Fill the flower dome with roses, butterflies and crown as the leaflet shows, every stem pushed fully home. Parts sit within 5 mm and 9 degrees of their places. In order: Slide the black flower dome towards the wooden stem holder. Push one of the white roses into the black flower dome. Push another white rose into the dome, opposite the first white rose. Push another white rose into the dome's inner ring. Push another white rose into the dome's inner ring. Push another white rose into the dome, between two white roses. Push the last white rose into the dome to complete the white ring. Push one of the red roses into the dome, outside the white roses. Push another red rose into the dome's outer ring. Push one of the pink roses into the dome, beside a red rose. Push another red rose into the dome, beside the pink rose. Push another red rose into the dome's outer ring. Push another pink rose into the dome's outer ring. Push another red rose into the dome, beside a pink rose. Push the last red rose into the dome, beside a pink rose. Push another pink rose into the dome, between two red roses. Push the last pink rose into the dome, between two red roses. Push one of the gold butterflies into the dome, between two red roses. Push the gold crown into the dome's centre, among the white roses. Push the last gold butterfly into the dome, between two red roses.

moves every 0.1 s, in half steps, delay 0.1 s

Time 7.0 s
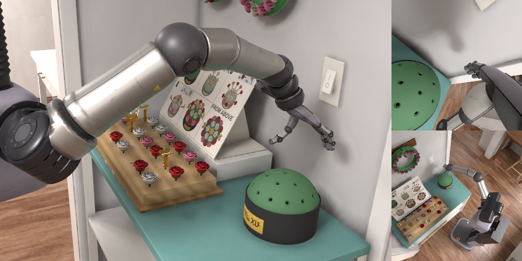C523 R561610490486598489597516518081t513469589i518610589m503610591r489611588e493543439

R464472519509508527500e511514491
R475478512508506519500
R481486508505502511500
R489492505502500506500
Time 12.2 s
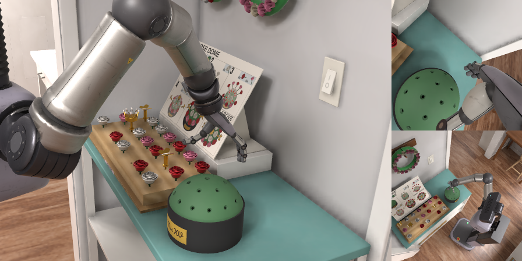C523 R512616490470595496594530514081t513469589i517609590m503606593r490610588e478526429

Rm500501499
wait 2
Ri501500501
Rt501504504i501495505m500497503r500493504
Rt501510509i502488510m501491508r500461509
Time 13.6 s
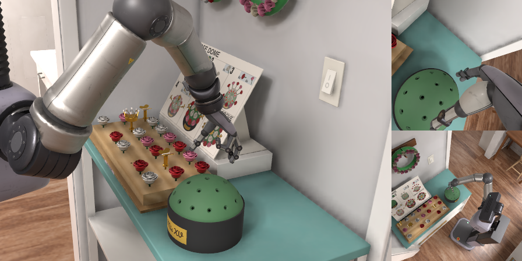C523 R512615490470595495594531514081t513489603i520589604m505590605r492534557e478526429

Re548540459
Re557550455
Re557556455
R496500502t500503501i500498500m500498500e553560461
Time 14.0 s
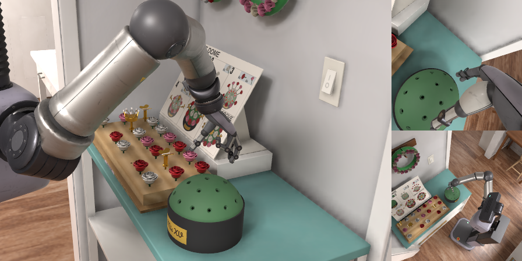C523 R512615490470595495594531514081t513489603i520589604m505590605r492534556e485532423

R483502511500504496500t500512501i500490501m500490500e528534489
R462504524500508489500t500512501i500488501m500488500
R436508543498510484500t500505501i500497500m500497500r500500499
R416512560499512481500t500499500i500502499m500499500
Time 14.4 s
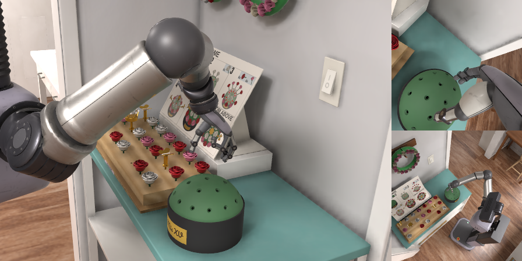C523 R510616491472596496595528512068t513499605i520579606m505581605r492534556e491538420

R401518570501512480500t500503500i500500499m500498500e457468606
R394522573501514480500t500519500i499491501m500489500r500500499e448478616
R390528575501514480500t500498499i500499500m500499500r500499500e440488624
R390532575503514480500t500501500i500497500m500498500r500500501e429500628
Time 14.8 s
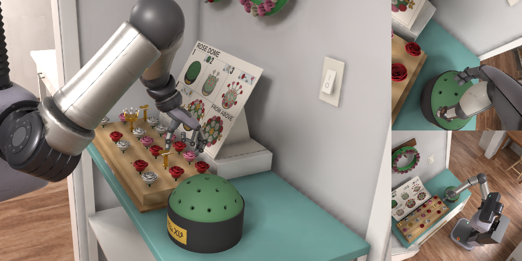C523 R492619505485599497599515503053t513509605i519575606m505575605r492534555e483532438

R399546569503514481500t500493499i501501499m500502500r500500501e429514624
R414562559503512481500e431530617
R441572541503510486500i500501500e452542595
R468572522e479548567
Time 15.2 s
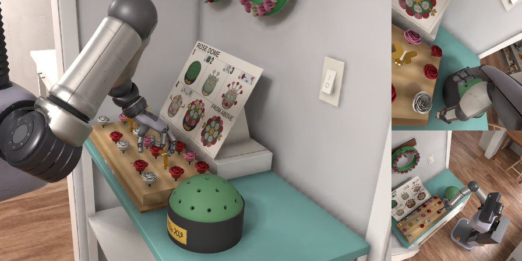C523 R475629517497600499600503495061t513503605i520576605m505576605r492534555e471534461

R488554507e498536538
R498528501502500499500e502520516
R499508498e502506506
hold
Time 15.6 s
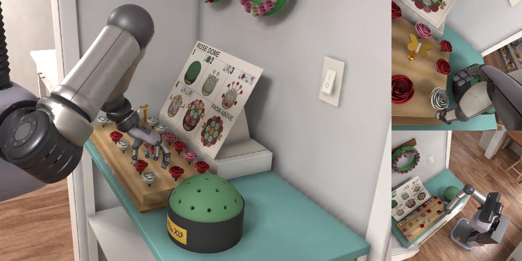C523 R473637519500600500600500493061t513502604i520576605m505576605r492534555e468540470

hold
hold
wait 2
R502500499
hold
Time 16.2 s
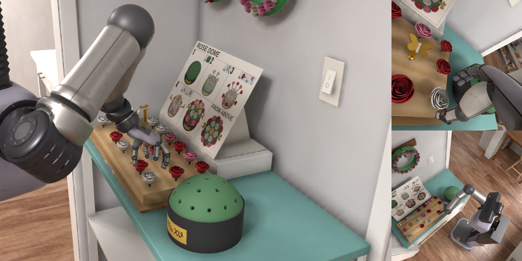C523 R473637519500600500600500493061t513502604i520576605m505576605r492534555e468540470

hold
hold
R497522499499502498500t500502500i500499500m500498500
R497544499t500505500i500495500m500495500
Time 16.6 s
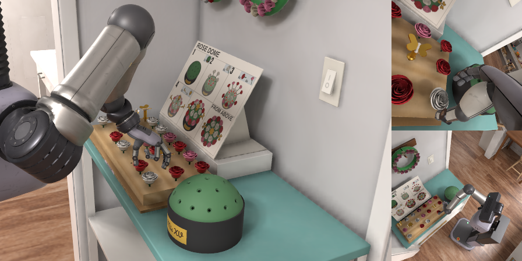C523 R473638519500600500600500493061t513502604i520576605m505576605r492534555e469540470

R498548501t500505500
R498534501t500505500i500495500m500495500
R498518501t500505500i500495500m500495500
Rt500505500i500495500m500495500
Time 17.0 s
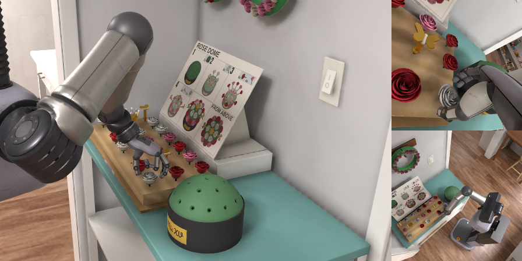C523 R473645519500600500600500493052t513507604i520571605m505571605r492534556e467545474

Rt500505500i500495500m500495500
Rt500504500i500495500m500495500
Rt500504500i500495500m500495500
Rt500504500i500495500m500495500
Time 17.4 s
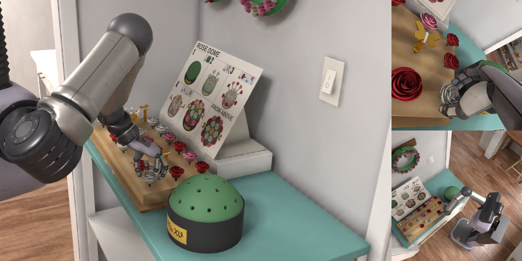C523 R473646519500600500600500493039t513513604i520564605m505564605r492534556e467545475

Rt500499500i500495500m500500499
R500496500i500497500m500501500
R500486500t500505499i500499499m500497499
R499474498t500511499i500498499m500495499r500500497e507488484
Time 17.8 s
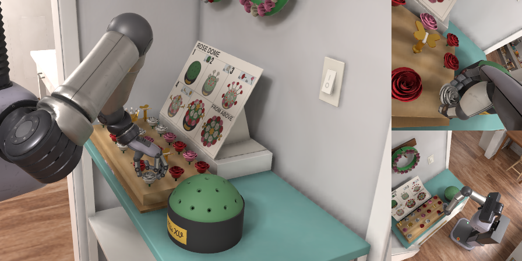C523 R473645519500600500600500493038t513512605i520561606m505564605r492534555e467545475

R497452499t500507499i500499499m500497499e507476475
R499432498t500507499i500498500m500496499
R498420501t501507499i499497500r500500498
R497422499t501508499i499496500m500495499r500500498
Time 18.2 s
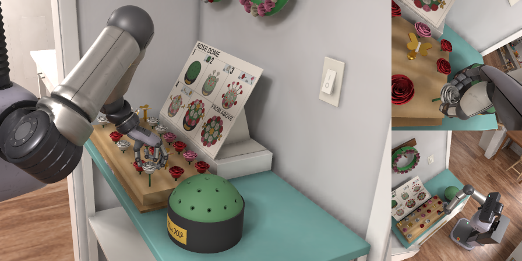C523 R473638519500600500600500493036t513514604i520562605m505563605r492534553e468541471

R498446501r500500498
R500472500r500500498
hold
Rr500501498
